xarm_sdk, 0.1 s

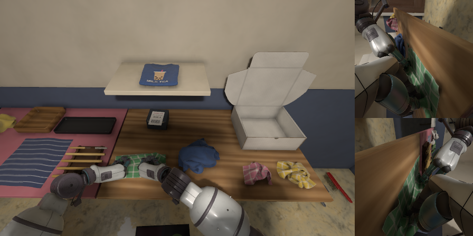R 592 119 815, 84 0 -54, 0 100 0, 0, tips 20 51 153, 30 65 155, 6 59 154. L 586 269 817, 85 1 -53, 0 100 2, 0, tips 20 -45 154, 30 -62 155, 6 -60 154. Base. Head 0 43. Camera 165 0 1503, 73 0 -68, 0 -100 0
right.set_servo_cartesian([592.2, 119.2, 814.9, 179.8, 57.0, 179.8])
right.set_gripper_position(0)
right.move_thumb(19.8, 51.1, 152.6)
right.move_index(29.6, 64.6, 155.5)
right.move_middle(6.0, 58.7, 153.9)
left.set_servo_cartesian([586.3, 268.9, 817.1, 178.2, 57.8, 178.7])
left.set_gripper_position(0)
left.move_thumb(20.4, -45.3, 153.8)
left.move_index(30.2, -61.8, 154.6)
left.move_middle(6.1, -60.4, 154.1)
base.move(0.0, 0.0, 0.0)
head.move(0.0, 43.1)

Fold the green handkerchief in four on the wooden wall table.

right.set_servo_cartesian([586.5, 118.2, 815.6, 179.8, 58.1, 180.0])
right.move_thumb(22.8, 64.2, 148.1)
right.move_index(28.8, 51.8, 150.6)
right.move_middle(6.6, 55.9, 152.2)
left.set_servo_cartesian([579.1, 268.0, 817.3, 178.2, 58.5, 178.7])
left.move_thumb(23.0, -62.1, 148.5)
left.move_index(29.1, -50.6, 150.6)
left.move_middle(6.4, -57.1, 152.4)
base.move(-0.1, 0.0, 0.0)
head.move(-0.2, 43.1)
